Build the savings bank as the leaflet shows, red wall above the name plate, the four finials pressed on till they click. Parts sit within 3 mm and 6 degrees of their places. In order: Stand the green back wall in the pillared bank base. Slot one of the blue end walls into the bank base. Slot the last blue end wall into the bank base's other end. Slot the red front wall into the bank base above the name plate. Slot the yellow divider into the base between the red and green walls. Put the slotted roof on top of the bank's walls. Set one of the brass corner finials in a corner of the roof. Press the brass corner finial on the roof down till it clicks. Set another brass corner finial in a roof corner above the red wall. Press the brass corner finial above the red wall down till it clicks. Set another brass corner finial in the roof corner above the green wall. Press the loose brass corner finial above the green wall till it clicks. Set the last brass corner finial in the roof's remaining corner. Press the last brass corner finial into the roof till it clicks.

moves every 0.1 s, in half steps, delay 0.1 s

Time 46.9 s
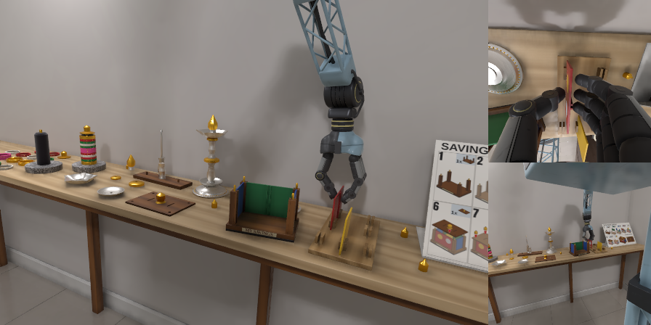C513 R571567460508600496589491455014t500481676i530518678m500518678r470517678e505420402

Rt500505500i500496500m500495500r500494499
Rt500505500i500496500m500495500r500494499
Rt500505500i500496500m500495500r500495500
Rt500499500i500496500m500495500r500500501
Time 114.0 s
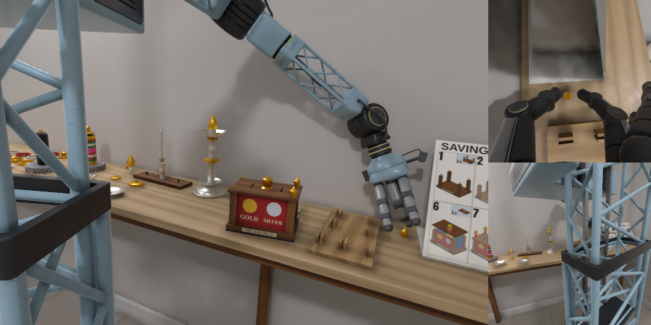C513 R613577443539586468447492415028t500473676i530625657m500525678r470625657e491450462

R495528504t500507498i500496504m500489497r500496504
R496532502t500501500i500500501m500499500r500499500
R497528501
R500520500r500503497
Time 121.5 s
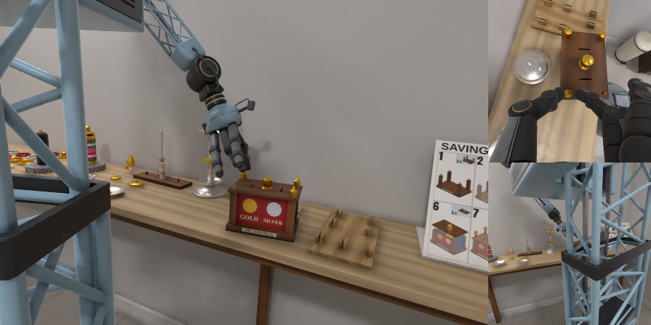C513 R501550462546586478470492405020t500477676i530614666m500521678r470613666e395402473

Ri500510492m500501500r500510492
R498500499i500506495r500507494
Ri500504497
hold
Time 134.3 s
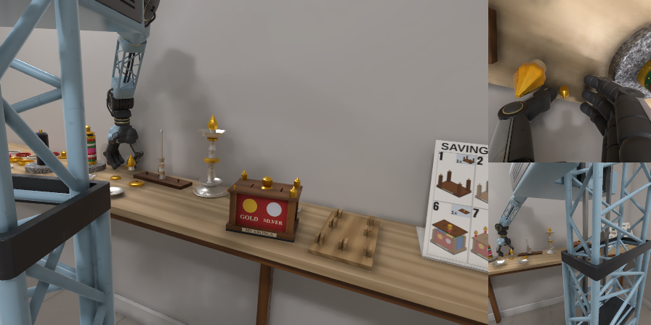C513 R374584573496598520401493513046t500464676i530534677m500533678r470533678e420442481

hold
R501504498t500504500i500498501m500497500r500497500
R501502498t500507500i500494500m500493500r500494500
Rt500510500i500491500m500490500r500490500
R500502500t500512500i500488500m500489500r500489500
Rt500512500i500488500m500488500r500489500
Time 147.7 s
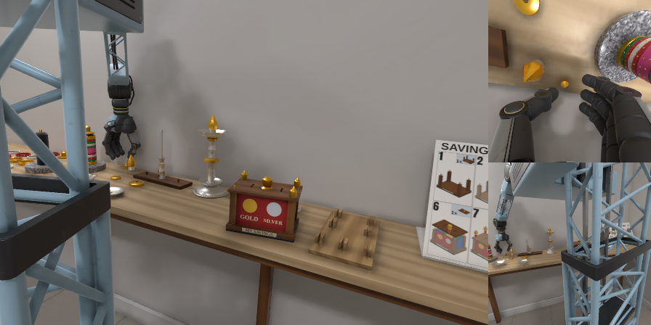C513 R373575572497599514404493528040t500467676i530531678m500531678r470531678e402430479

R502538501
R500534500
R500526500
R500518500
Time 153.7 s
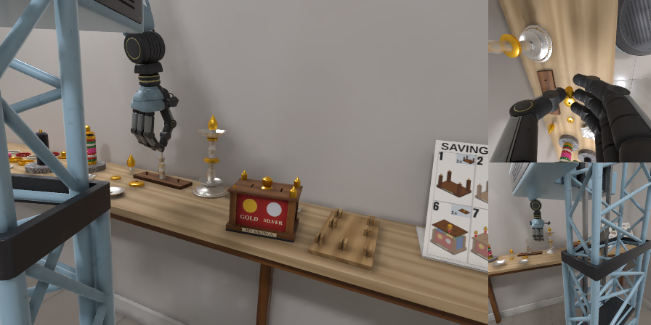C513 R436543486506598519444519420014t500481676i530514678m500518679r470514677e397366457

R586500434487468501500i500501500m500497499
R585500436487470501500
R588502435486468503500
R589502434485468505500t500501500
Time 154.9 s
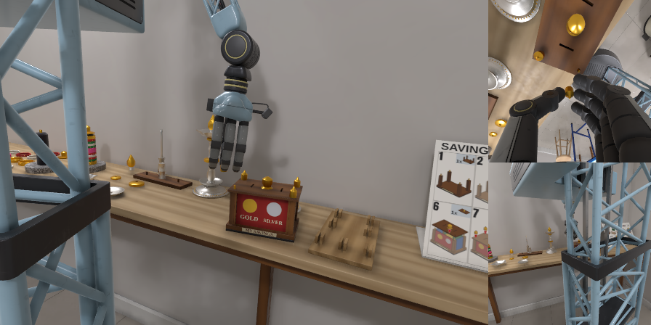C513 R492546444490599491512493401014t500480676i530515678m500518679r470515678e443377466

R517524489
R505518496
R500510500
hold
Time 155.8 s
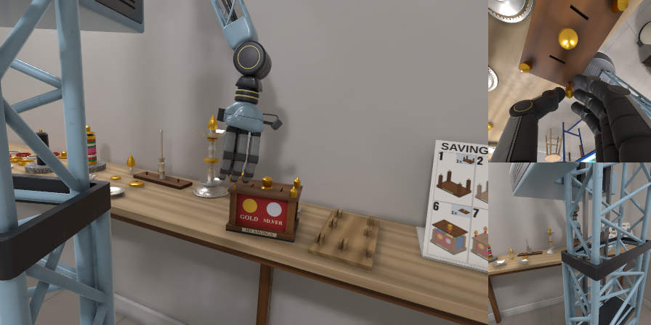C513 R496552441489599489518491402014t500480676i530515678m500518679r470515678e449383468

R512510496507500500500
R506512499
R499514502
R497512501
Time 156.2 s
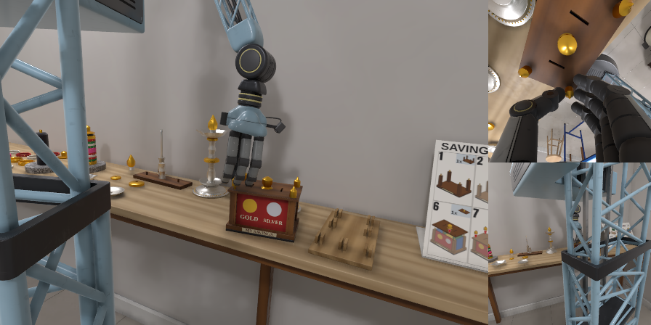C513 R498554441489599493518495402014t500480676i530515678m500518679r470515678e455383467

R501506498
hold
hold
hold
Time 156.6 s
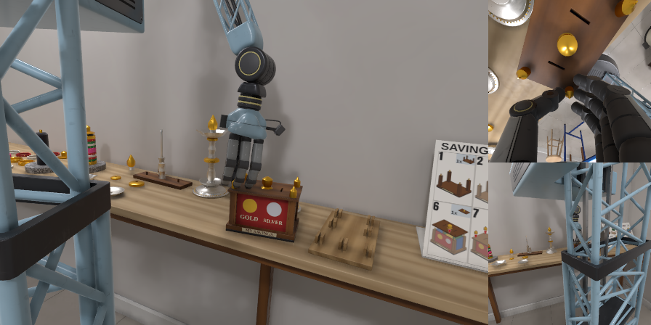C513 R498555440489599493518495402014t500480676i530515678m500518678r470515678e456385467

hold
R500498500t500501500m500499500
R500496500t500499500m500501500
R500494500i500501500r500501500
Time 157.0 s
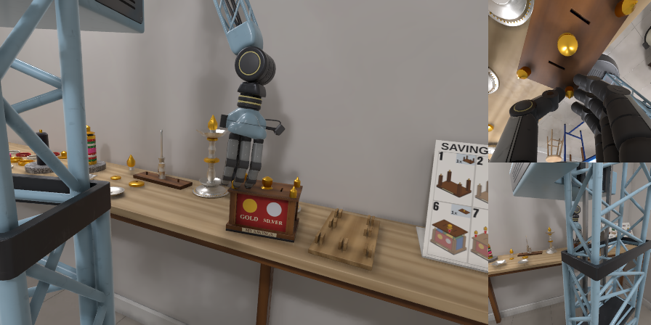C513 R498555440489599493518495402015t500480677i530515678m500518679r470515678e456384467

R500486500t500498500i500502500m500501500r500502500
R500478500497500501500i500503500m500501500r500503500
R500476500496500499500t500496500i500506500m500505500r500507500
R500482500494500498500m500503499
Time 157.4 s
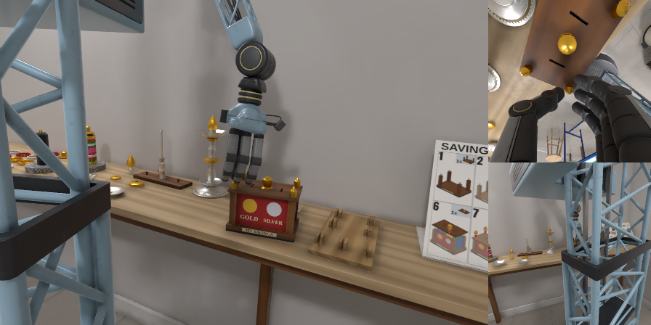C513 R498552440489599492518494402018t500478677i530517678m500519679r470517678e454382467

R500490500t500498499
hold
hold
hold
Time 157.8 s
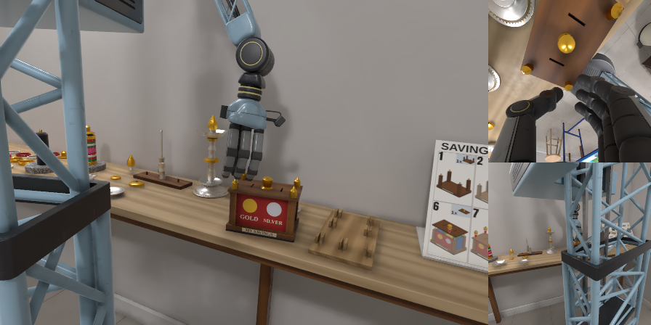C513 R498550440490599489518491402022t500476676i530522678m500522678r470522678e450381467

hold
Rt500502500i500499500m500499500r500498500
Rt500505500i500495500m500496500r500495500
hold
Rt500505500i500495500m500496500r500495500
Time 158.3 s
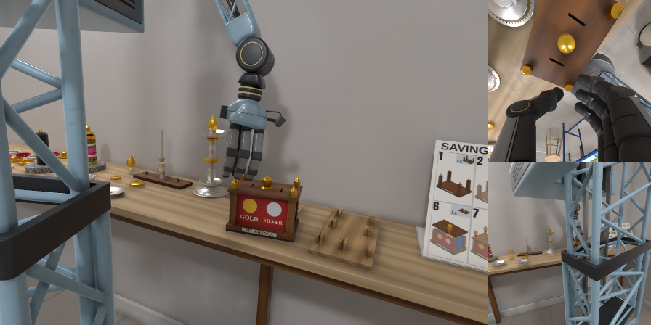C513 R498550440490599489518491402020t500477676i530521678m500521678r470521678e450381467

Rt500505500i500495500m500496500r500495500
Rt500505500i500495500m500496500r500495500
Rt500505500i500495500m500496500r500495500
Rt500505500i500495500m500496500r500494500
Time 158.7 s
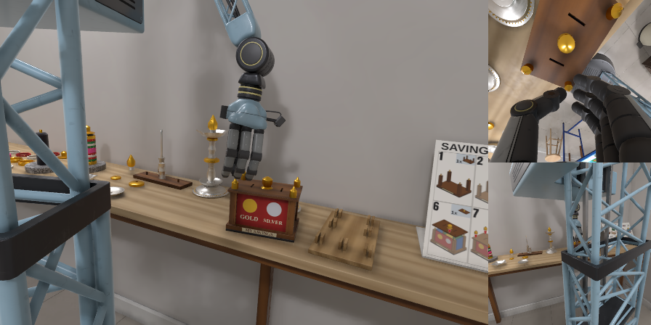C513 R498550440490599489518491402010t500483676i530515678m500516678r470515678e450381467

Rt500505500i500495500m500496500r500495500
Rt500505500i500495500m500496500r500495500
Rt500504500i500496500m500496500
R500504500t500503500m500496500
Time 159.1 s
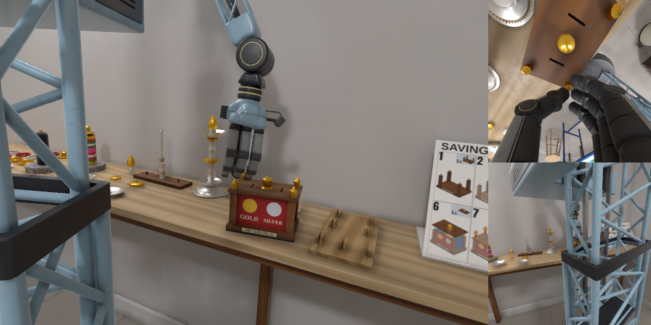C513 R498550440490599489518491402000t500488676i530509678m500512678r470509678e450381467

R500510500t500501500i500499500m500499500
R500512500t500509496i500495498m500495498r500494498
R500512500t500505498i500497499m500497499r500497499
R501514498t500503498i500499499m500498499
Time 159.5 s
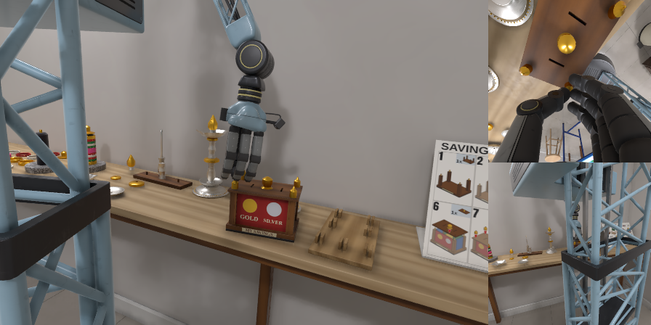C513 R498552440490599489518491402000t500490676i530506678m500510678r470506678e451383467

R501518498t500502499i500499500m500497499r500499500
R501524498
R498526499i500499500
R497526498499498502500m500496499
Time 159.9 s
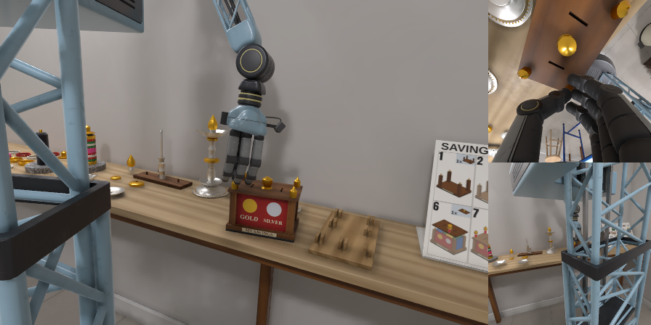C513 R498554441490599490518492402000t500493674i530504677m500512678r470504677e453385468

R496530495
R496530495
R496530495
hold
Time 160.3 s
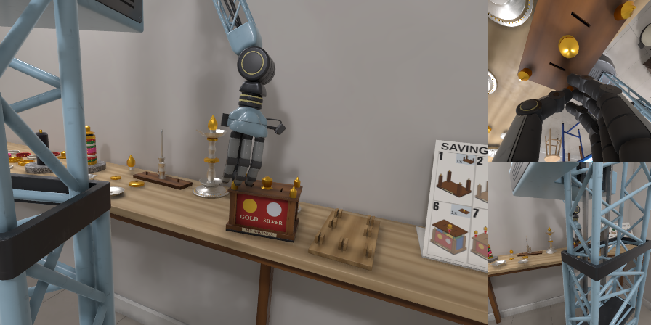C513 R499555441489599489519491402000t500493673i530504677m500513678r470503677e453386468

hold
R494532494
R494536494
R494538494
R495540492
R495540492
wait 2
R495522492t500501501m500497500
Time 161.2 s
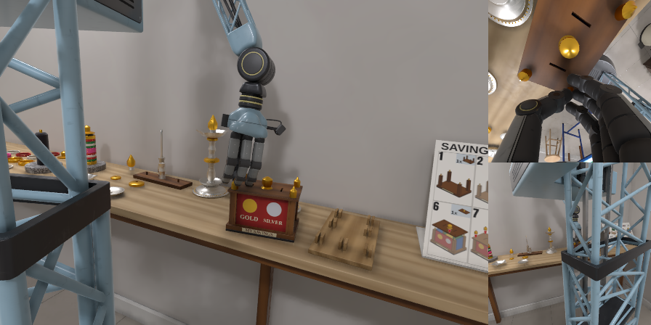C513 R499555441489599489519491402000t500493672i530504677m500514677r470503677e453386469

R495504492t500500501m500499500
R494490494t500500499i500501500m500501500r500501500
R496478495t500500499
R498476496t500500499i500502500m500502500r500502500
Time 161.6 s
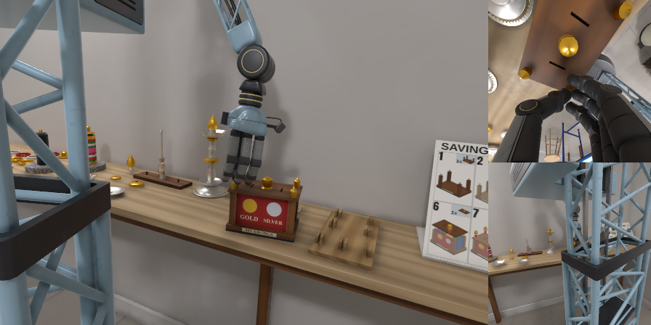C513 R498553441489599489519491402000t500492673i530504677m500514677r470503677e452385468

R498484499t500499500i500502500m500502500r500502500
R499492502t500492501i500510500m500506500r500510500
Rt500487503i500514501m500510501r500515501
R500500500t500485503i500515501m500510501r500516501
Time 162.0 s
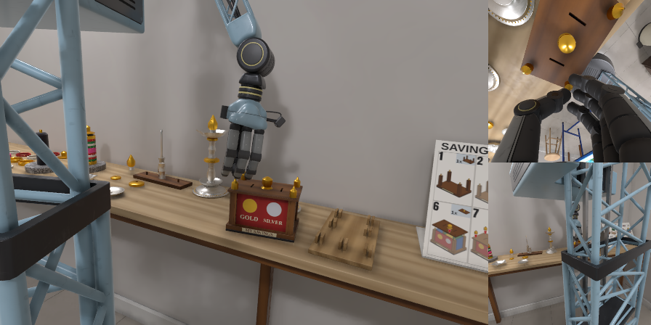C513 R498550440489599489519491402005t500489673i530509677m500517677r470508677e451381467

Rt500490502
Rt500494501m500502500
hold
Ri500501500m500498500
Rt500499500m500497500
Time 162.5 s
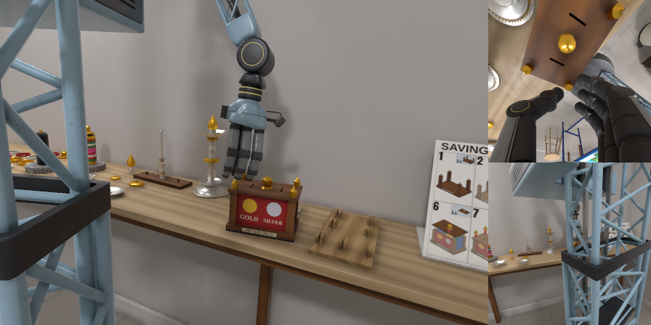C513 R498550440489599489519491402025t500477676i530521678m500525678r470522678e451381467

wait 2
R498486499t500496500i500504500m500503500r500504500
R496468495500498500500t500493500i500507500m500507500r500507500
R482450476500490500500t500489500i500510500m500510500r500510500
R466442456500482500500t500488500i500512500m500511500r500511500
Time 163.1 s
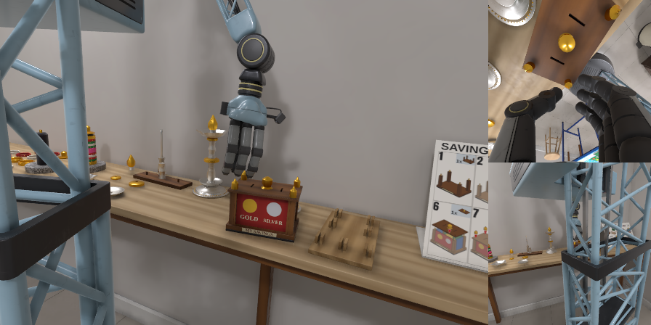C513 R498546440489599489519491402028t500474676i530525678m500525678r470525678e449378466

R456442440500478500500t500487500i500512500m500512500r500512500
R449448428500476500500t500490500i500510500m500509500r500509500
R450458434500478500500i500506500r500506500
R456466443499480502500e489456469
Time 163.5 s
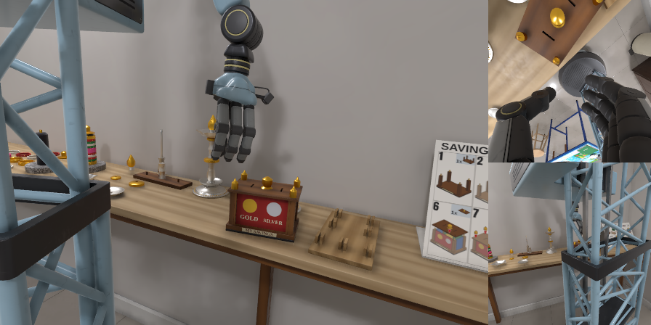C513 R489534428491599488534492406054t500461676i530538678m500538678r470538678e446363457

R467476455499484502500e490470479
R476484467499490502500e494480484
R484490480497494501500e495488490
R492494490e496492495
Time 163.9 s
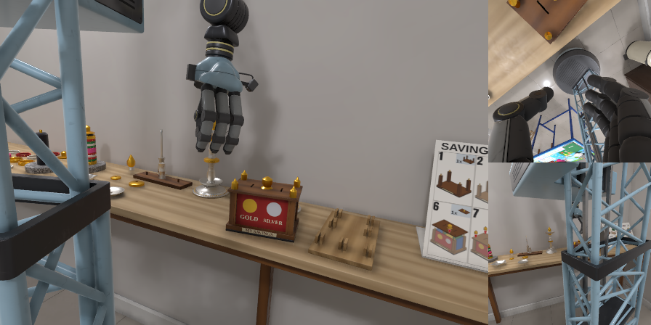C513 R481528418493599487545492411059t500458676i530540678m500540678r470540678e444355451

R496498495500498500500e497498501
Re499502502
hold
R500500500
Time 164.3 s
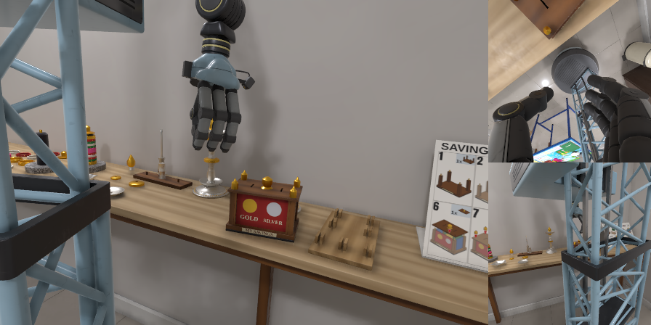C513 R480527416493599487547492412059t500458676i530540678m500540678r470540678e444354450

hold
hold
hold
hold
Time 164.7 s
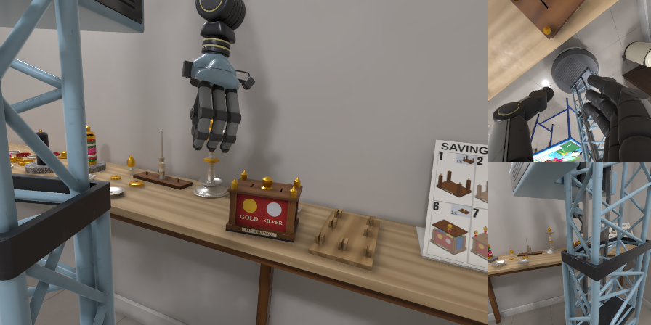C513 R480527416493599487547492412059t500458676i530540678m500540678r470540678e444354450

hold
hold
hold
hold
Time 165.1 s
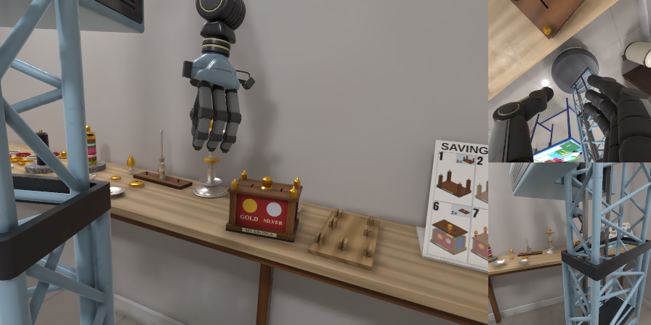C513 R480527416493599487547492412059t500458676i530540678m500540678r470540678e444354450

done
